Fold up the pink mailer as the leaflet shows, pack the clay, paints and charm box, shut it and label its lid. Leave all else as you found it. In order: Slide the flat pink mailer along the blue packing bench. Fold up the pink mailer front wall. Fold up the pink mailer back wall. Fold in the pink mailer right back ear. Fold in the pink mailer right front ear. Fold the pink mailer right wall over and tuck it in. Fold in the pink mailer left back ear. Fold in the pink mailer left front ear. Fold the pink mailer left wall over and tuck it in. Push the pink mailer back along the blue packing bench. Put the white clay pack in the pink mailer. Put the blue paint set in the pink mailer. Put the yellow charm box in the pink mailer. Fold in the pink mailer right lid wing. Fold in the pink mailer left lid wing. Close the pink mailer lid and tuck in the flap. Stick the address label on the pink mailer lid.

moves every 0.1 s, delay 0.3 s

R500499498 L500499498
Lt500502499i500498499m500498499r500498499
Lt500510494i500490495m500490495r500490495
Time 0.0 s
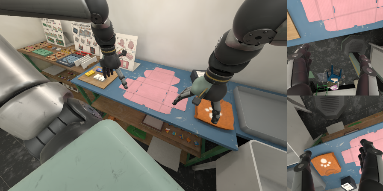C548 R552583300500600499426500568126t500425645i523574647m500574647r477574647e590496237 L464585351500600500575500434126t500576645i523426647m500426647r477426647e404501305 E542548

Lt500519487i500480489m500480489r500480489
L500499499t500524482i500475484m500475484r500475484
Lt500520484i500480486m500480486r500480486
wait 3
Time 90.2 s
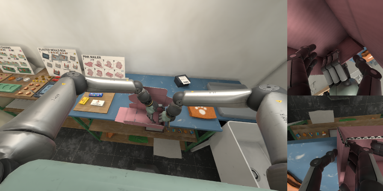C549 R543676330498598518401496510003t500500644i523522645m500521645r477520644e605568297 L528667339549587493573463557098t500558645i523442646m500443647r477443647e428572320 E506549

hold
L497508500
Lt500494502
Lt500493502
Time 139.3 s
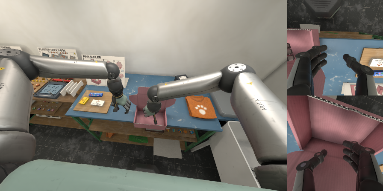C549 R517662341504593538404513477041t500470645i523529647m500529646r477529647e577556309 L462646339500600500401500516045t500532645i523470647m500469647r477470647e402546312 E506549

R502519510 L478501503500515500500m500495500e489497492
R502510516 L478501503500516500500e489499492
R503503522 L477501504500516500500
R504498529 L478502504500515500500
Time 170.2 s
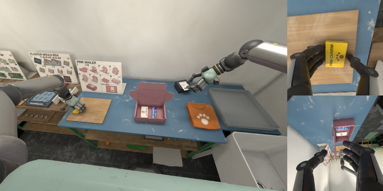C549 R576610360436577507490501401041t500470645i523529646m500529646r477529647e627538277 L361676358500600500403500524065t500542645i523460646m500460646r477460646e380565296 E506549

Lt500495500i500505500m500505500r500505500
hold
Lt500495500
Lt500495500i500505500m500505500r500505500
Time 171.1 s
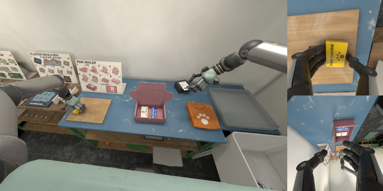C549 R576610360436577507490500401041t500470645i523529646m500529646r477529647e627538277 L362676358500600500403500524056t500538645i523464646m500464646r477464646e380565296 E506549

Lt500499500i500505500
Lm500499500r500500501
Li500501500m500499500r500499500
Lt500493499i500502500m500503500r500502500
Lt500486497i500505499m500507499r500506499
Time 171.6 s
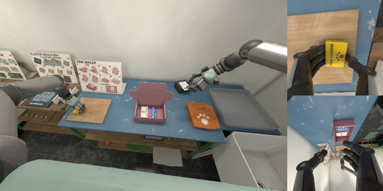C549 R576610360436577507490500400041t500470645i523529646m500529646r477529647e627538277 L362676358500600500403500524050t500536645i523468646m500468646r477468646e380565296 E506549

Lt500481495i500509498m500510498r500509498
Lr500510498
Lt500483496i500510498m500511498r500511498
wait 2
L499482498
L500464498
L507456498
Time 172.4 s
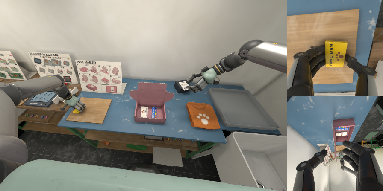C549 R576610360436577507490500401041t500470645i523529646m500529646r477529647e627538277 L362676358500600500403500524046t500533644i523468646m500468646r477469646e380565296 E506549

L519463496500499500500
L539474497500498500500
L557485497500497500500
L568491497500497500500
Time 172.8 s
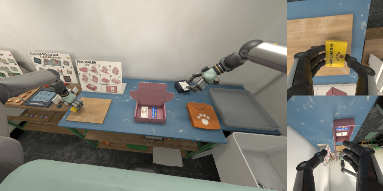C549 R576610360436577507490500400041t500470645i523529646m500529646r477529647e627538277 L363665358500600500403500524046t500533644i523469646m500469646r477469646e377558292 E506549

L567493497500497500500
L568494497500497500500e516495517
L569493496500497500500
L568493496500497500500
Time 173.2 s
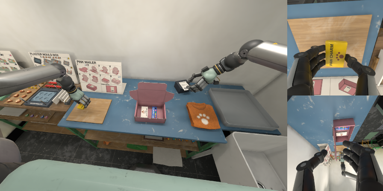C549 R576610360436577507490500401041t500470645i523529646m500529646r477529647e627538277 L385657357500600500402500520046t500533644i523469646m500469646r477469646e375555290 E506549

L567493496500497499500
L568494496500497499500
L567494496499497500500e535498529
L569494497500497500500e543494530
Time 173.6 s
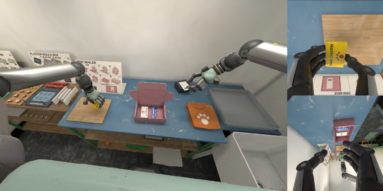C549 R576610360436577507490500400041t500470645i523529646m500529646r477529647e627538277 L414655357499600501401499516046t500533644i523469646m500469646r477469646e381553298 E506549

L568494497500497499500e546490528
L562497495e543496523
L559498496500499500500e544502521
L558502495e546506519
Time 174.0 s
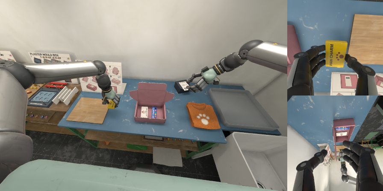C549 R576610360436577507490501400041t500470645i523529646m500529646r477529647e627538277 L445653356500600500401500511046t500533644i523469646m500469646r477469646e396552309 E506549

L557503496e546506517
L556505495e550507513
L555503496e552497510
L556504494e554500507
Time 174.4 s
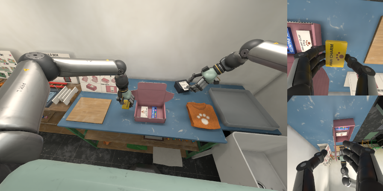C549 R576609360436577507490501400041t500470645i523529646m500529646r477529647e627538277 L471652355500600500400500509046t500533644i523469646m500469646r477469646e414551318 E506549

L552502496e550501504
L530502496e530505501
L510500498501500499500e510503500
hold
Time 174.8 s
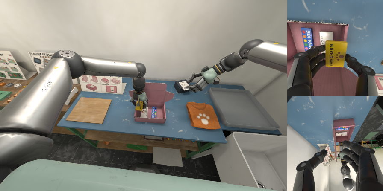C549 R576610360436577507490500400041t500470645i523529646m500529646r477529647e626538277 L496654353500600499400500509046t500533644i523469646m500469646r477469646e436552323 E506549

hold
hold
hold
L499499499
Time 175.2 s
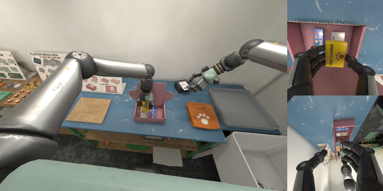C549 R575610360436577507490500400041t500470645i523529646m500529646r477529647e626538277 L504655352500600500400500509046t500533644i523469646m500469646r477469646e443552323 E506549

hold
L497499499
hold
hold
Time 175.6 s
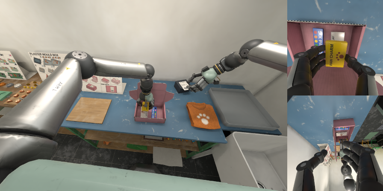C549 R576610360436577507490500400041t500470645i523529646m500529646r477529647e626538277 L504655352500600500400500509046t500533644i523469646m500469646r477469646e443552323 E506549

hold
L500516501500499500500
L501533502500498500500
L501538501
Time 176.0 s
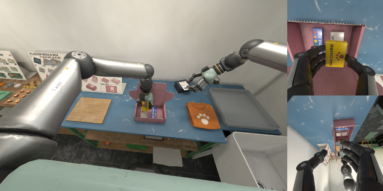C549 R576610360436577507490500401041t500470645i523529646m500529646r477529647e626538277 L504655352500600500400500509046t500533644i523469646m500469646r477469646e443552323 E506549

L500532500
L499525499
L499517498
L499508498
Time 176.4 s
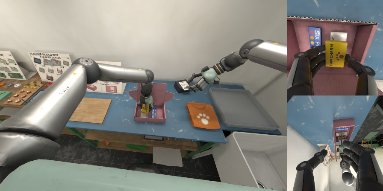C549 R576610360436577507490500401041t500470645i523529646m500529646r477529647e626538277 L504666353500600500400500507046t500533644i523469646m500469646r477469646e446560323 E506549

hold
hold
hold
hold
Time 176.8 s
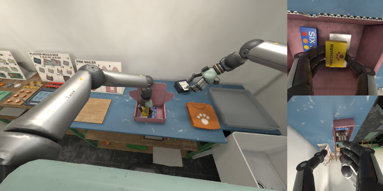C549 R576610360436577507490500401041t500470645i523529646m500529646r477529647e626538277 L504674353500600500400500507046t500533644i523469646m500469646r477469646e448565322 E506549

hold
L498498499
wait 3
Lt500492498i500505499m500505499r500505499
Lt500499500i500501500m500501500r500501500
